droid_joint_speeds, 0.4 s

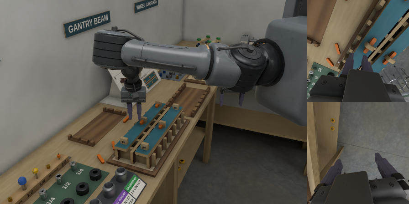R joints 21 3 -16 87 29 -109 13, 533 -196 854, 0 0 -100, -43 -90 0, 94. L joints 113 65 -124 108 -74 5 103, 437 396 981, 0 -1 -100, -47 -88 1, 25. Torso joints 450. Base. Camera -483 755 1551, 80 -39 -46, -44 -90 -1

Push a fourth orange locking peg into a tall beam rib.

[0.00, 0.00, 0.00, 0.00, 0.00, 0.00, 0.00, 0.00, -0.29, 0.03, -0.01, -0.66, 0.18, 0.02, 0.07, 0.74, 0.000, 0.000, 0.000, 0.000]
